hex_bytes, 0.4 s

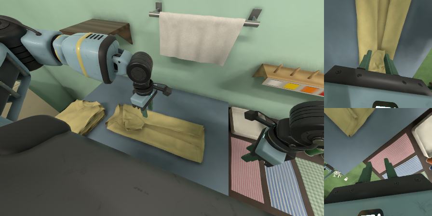R 302 393 110, 0 100 1, 72 -1 69, 36. L -63 386 288, 0 100 -2, -43 -2 -90, 36. Base. Head 20 52. Camera 524, 0 78 62, 100 0 0

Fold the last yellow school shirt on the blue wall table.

9266CC8C27B183AA85AD59EF5F985F7CF809B30ABB800800800800800
